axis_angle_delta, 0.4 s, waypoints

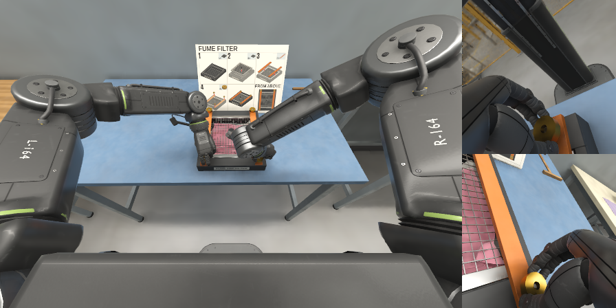R 449 -106 67, 0 0 -100, 62 -78 -1, 22, tips 13 20 105, 20 54 105, 6 56 105, -8 36 47, -18 35 43. L 443 101 66, 0 0 -100, 94 33 0, 22, tips 12 -20 105, 20 -55 105, 6 -54 105, -8 -36 47, -19 -35 43. Base. Head 0 55. Camera 127 2 552, 57 0 -82, 0 -100 0

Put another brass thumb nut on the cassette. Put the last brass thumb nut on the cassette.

right position: 0.0 -0.2 0.0; rotation: -0.01 0.00 1.00 11.5; gripper: 2.8; thumb: 0.0 -0.2 0.0; index: 0.0 0.4 0.0; middle: 0.0 0.4 0.0; ring: 0.0 -0.1 0.0; little: 0.1 -0.1 0.1
left position: 0.0 0.0 0.1; rotation: 0.00 0.01 1.00 11.5; gripper: 2.7; thumb: 0.0 0.2 0.0; index: 0.0 -0.4 0.0; middle: -0.1 -0.3 0.0; ring: 0.0 0.0 -0.1; little: 0.0 0.1 0.0
base: 0.0 0.0 0.0
